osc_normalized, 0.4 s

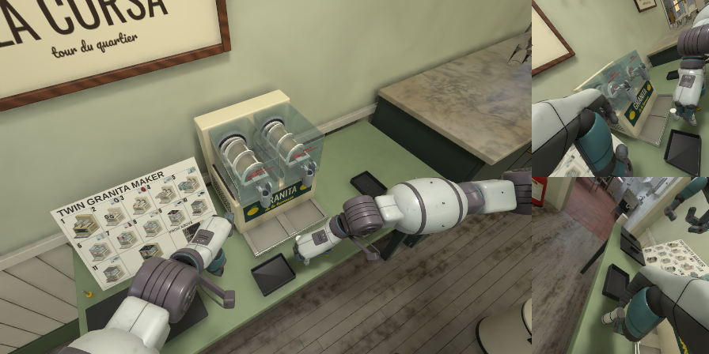R 450 20 65, 20 -6 -98, 26 97 0, 7, tips 21 39 152, 24 78 154, 9 54 88. L 509 252 254, 18 -17 -97, -74 63 -25, 28, tips 24 -24 133, 25 -92 135, 8 -54 92. Base. Camera 189 301 869, 58 -31 -75, -50 -87 -2

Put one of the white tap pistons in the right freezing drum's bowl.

[0.005, 0.000, 0.080, 0.000, 0.000, 0.000, 1.00, 0.000, 0.011, 0.001, 0.002, -0.009, 0.002, 0.000, -0.001, -0.024, 0.000, 0.000, 0.000, 0.000, 0.000, 0.000, 0.52, 0.000, 0.000, 0.000, 0.000, 0.000, 0.000, 0.000, 0.000, 0.000, 0.000, 0.000, 0.000]
